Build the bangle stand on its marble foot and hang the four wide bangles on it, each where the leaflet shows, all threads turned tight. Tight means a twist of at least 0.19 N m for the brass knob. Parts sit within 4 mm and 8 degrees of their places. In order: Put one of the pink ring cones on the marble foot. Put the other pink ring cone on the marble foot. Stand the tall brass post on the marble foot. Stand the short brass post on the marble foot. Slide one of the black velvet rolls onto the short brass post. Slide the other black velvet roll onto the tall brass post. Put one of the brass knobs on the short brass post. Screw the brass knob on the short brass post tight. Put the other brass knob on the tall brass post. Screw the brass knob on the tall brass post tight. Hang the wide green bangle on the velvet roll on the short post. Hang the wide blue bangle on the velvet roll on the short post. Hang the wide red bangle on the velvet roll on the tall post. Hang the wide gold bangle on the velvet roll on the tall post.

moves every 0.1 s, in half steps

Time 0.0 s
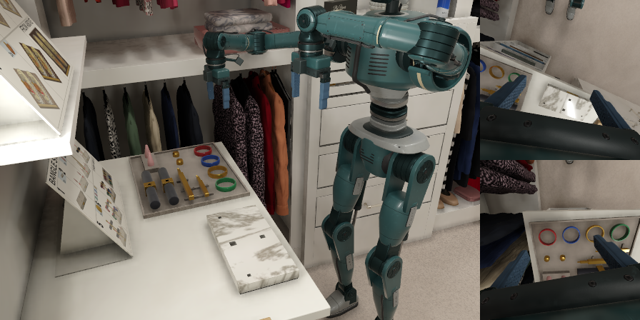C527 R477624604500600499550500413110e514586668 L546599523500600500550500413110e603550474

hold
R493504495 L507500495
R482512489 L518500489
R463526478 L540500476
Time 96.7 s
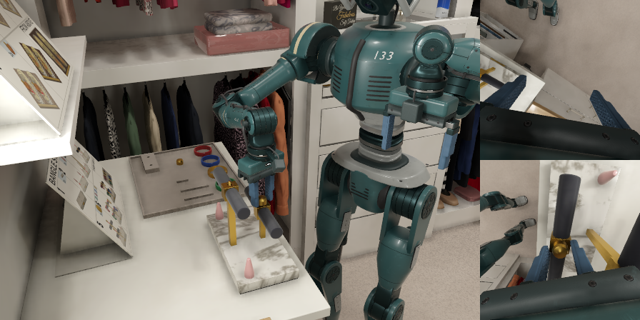C527 R511644471500600500422500438036e490608541 L586598435500600500565500424110e655562412

R500500500500492500500
R500500500500454500500e490482502
R498500500500414500500
R500498500500394500500
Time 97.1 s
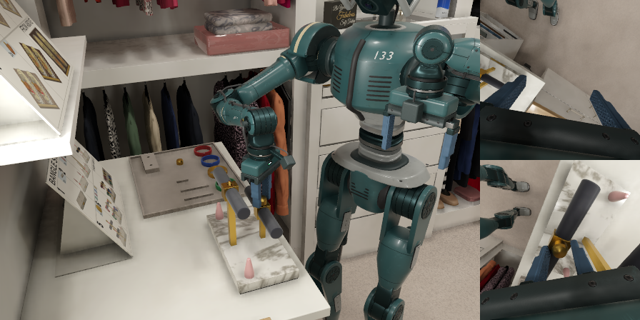C527 R510644471500600500454500411036e489605541 L586598435500600500565500424110e655562412

R502500500500390500500
R500500500500388500500
R498500500500388498500
R500500500500390498500
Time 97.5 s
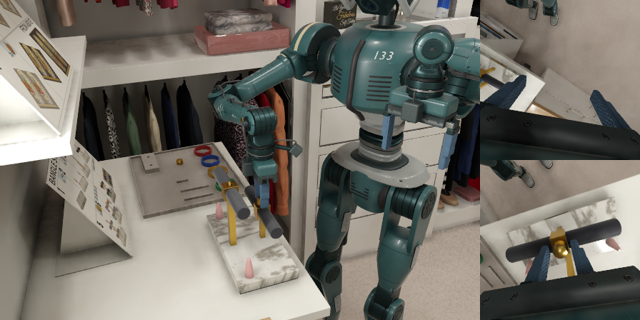C527 R511644471500600499534499406036e487602541 L586598435500600500565500424110e655562412

R500500500500388500500e492476499
R500500500500390500500
R500498500500388500500
R500500500500388500500
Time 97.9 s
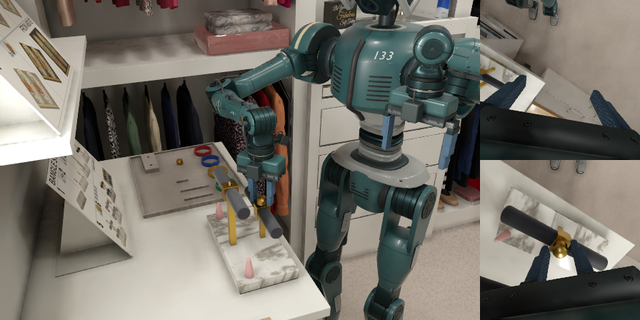C527 R511644471500600500592500461036e486598541 L586598435500600500565500424110e655562412

R500500500500388500500
R500500500500390500500
R500500500500390500500
R500500500500388500500e496480499
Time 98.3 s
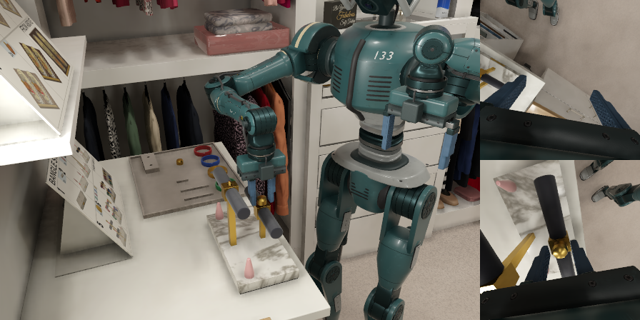C527 R511644471500600500592500540036e485595541 L586598435500600500565500424110e655562412

R500500500500388500500
R498500500500390500500
R498500502500388500500
R500500500500388500500
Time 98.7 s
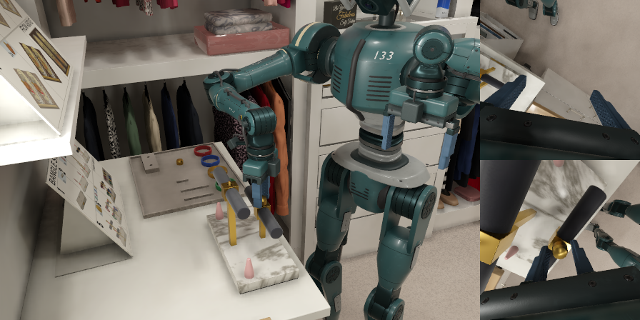C527 R510644471500600500533500594036e484592541 L586598435500600500565500424110e655562412

R502500500500390500500
R500500500500390500500
R500500500500388500500e498484498
R500500500500390500500
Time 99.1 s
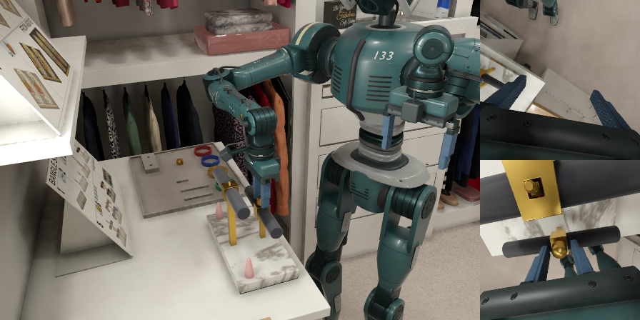C527 R511644471500600500454500589036e484590541 L586598435500600500565500424110e655562412

R500500500500388500500
R500500500500388500500
R500500500500390500500
R500500500500390500500
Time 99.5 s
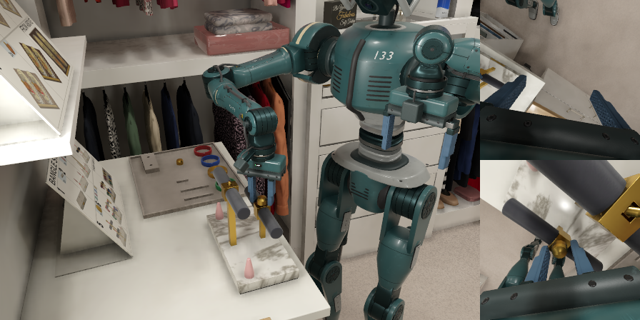C527 R511644471499600500404499528036e483588541 L586598435500600500565500424110e655562412

R500500500500396500500e498486500
R500498500500434500500
R500498500500474500500
hold
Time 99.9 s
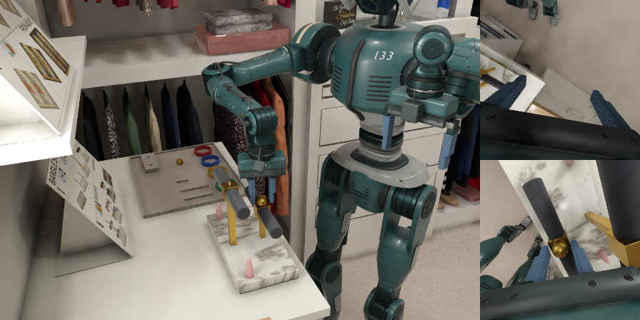C527 R511644471499600500401499487036e483586541 L586598435500600500565500424110e655562412

hold
R498500500500502500464
hold
R500500500
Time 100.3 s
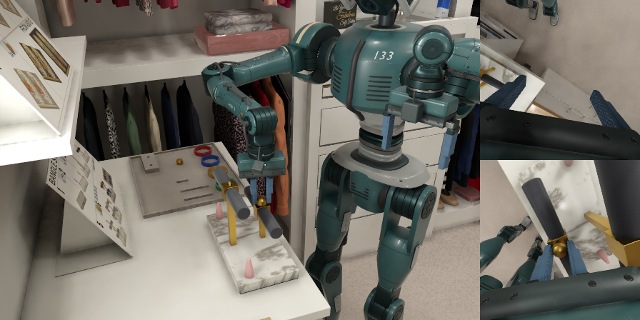C527 R510644471499600500401499488025e483586541 L586598435500600500565500424110e655562412

hold
hold
hold
R500500500500544500500
R500500500500590498500
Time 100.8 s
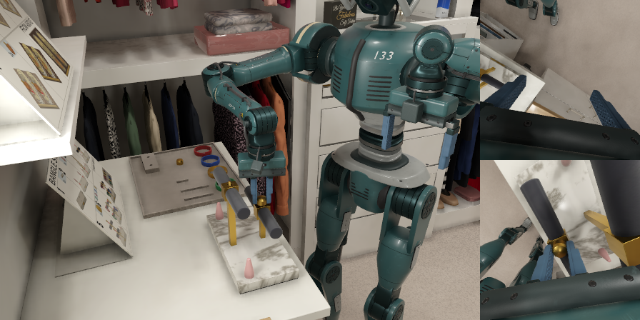C527 R511644471499600500400499501024e483586541 L586598435500600500565500424110e655562412

R500500500500608500500
R500500500500610500500
R500500500500608500500e502504498
R500500500500612500500
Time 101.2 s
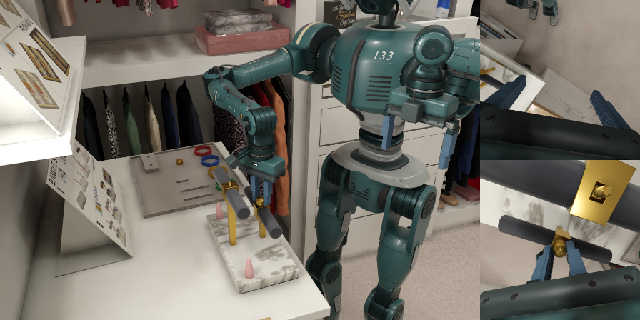C527 R511644471500600500430500572024e484588541 L586598435500600500565500424110e655562412

R500500500500612500500
R500500500500610502500
R500500500500610502500
R500500500500612502500e500506502
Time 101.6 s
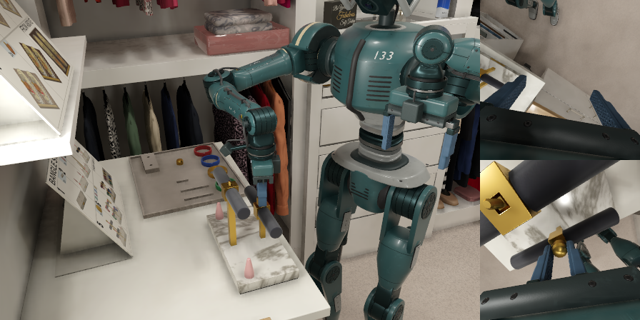C527 R511644471500600500506500600024e484591541 L586598435500600500565500424110e655562412

R500500500500608500500
R498500500500610500500
R498500500500612500500
R500500500500610502500
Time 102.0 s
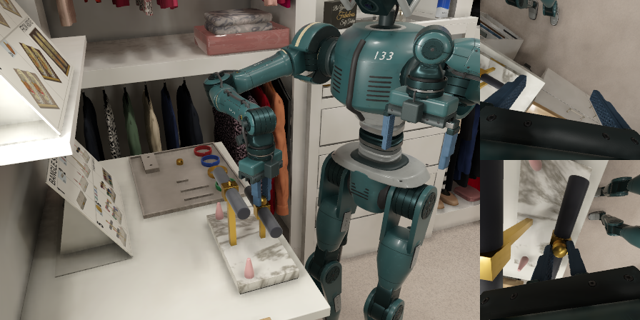C527 R511644471501600500576499565024e484593541 L586598435500600500565500424110e655562412

R500500500500610502500e504508499
R500500500500610502500
R498500500500612500500
R500500500500610500500
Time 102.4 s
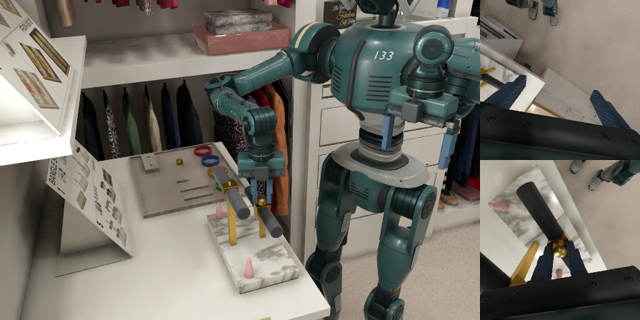C527 R511644471501600500599499490024e485596541 L586598435500600500565500424110e655562412

R500500500500610502500
R500500500500612502500e504510499
R500500500500612502500
R498500500500610502500
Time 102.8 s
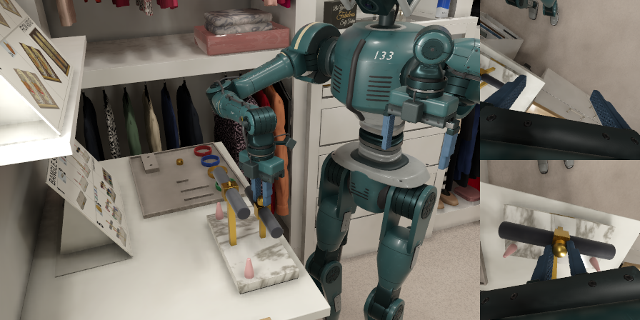C527 R511644471500600499561499421024e486599542 L586598435500600500565500424110e655562412

R500500500500610500500
R500500500500610500500
R500498500502612500500e508514497
R500498500502610500500
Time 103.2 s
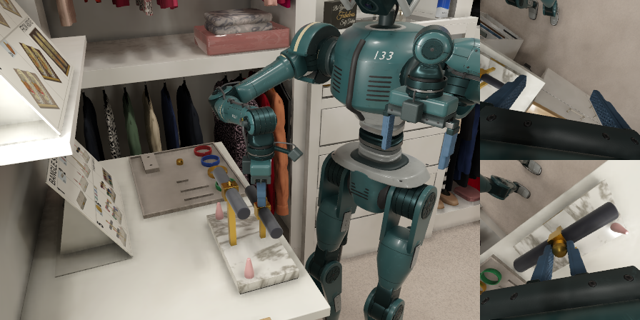C527 R511644471500600499485499401024e488603541 L586598435500600500565500424110e655562412

R500498500500612500500
R500498502500604502512
R500498502500566500500
R502500500
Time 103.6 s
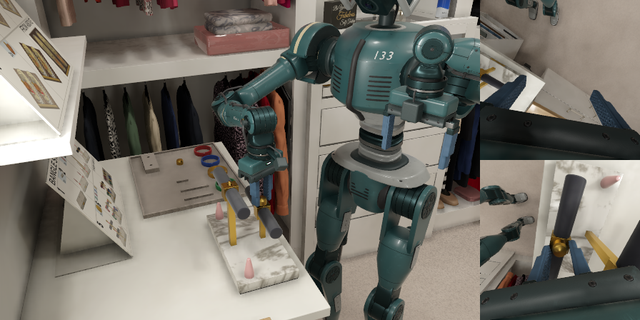C527 R510644471500600499425499433035e490607541 L586598435500600500565500424110e655562412

hold
R500502500502492500500
R500500500500456500500
R500500500500414500500e488476502
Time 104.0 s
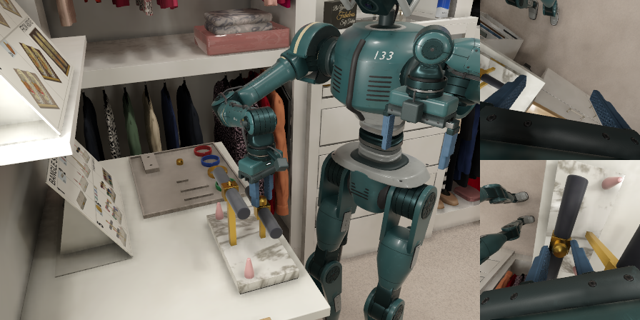C527 R511644471500600500434500425036e490607541 L586598435500600500565500424110e655562412

R500500500500392500500
R500500500500388500500
R500500500500390500500
R498500500500390500500
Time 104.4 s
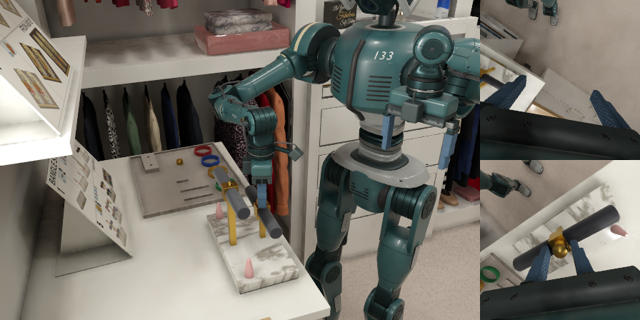C527 R511644471500600500508500400036e487602541 L586598435500600500565500424110e655562412

R498498500500390500500
R500500500500390500500e492478501
R502500500500390500500
R500500500500390500500
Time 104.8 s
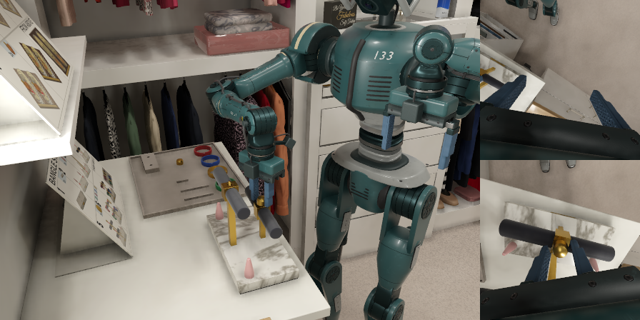C527 R511644471500600500578500437036e486598541 L586598435500600500565500424110e655562412

R500500500500388500500
R500500500500390500500
R500500500500388500500
R500500500500388500500
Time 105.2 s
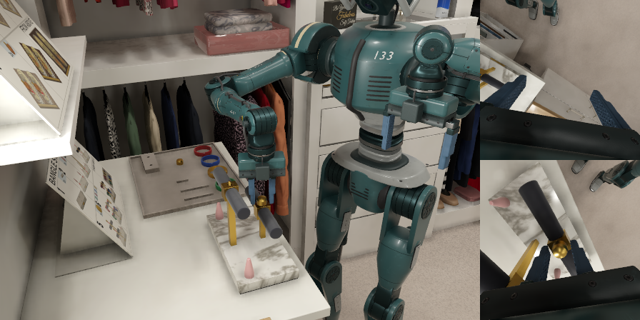C527 R511644471500600500599500514036e485595541 L586598435500600500565500424110e655562412

R498498500502388500500e496480499
R500500500502390500500
R500500500500392500500
R500500502500390500500
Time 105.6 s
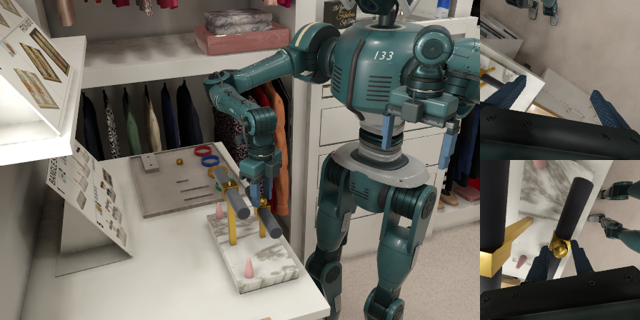C527 R511644471500600500557500582036e484592541 L586598435500600500565500424110e655562412

R500500500500390500500
R500500500500388500500
R500500500500390500500e496484501
R500500500500388500500
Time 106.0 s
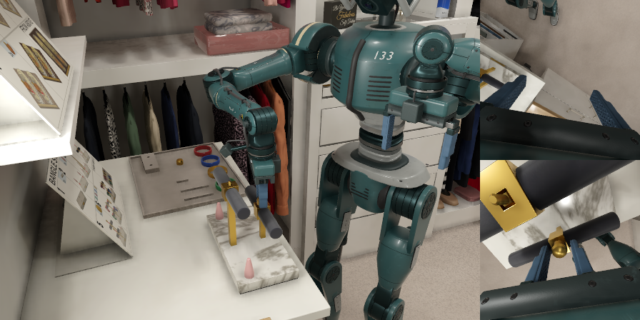C527 R511644471500600500479500598036e484590541 L586598435500600500565500424110e655562412

R500500500500390500500
R500500500500388498500
R498500500500388500500
R498500500500388500500
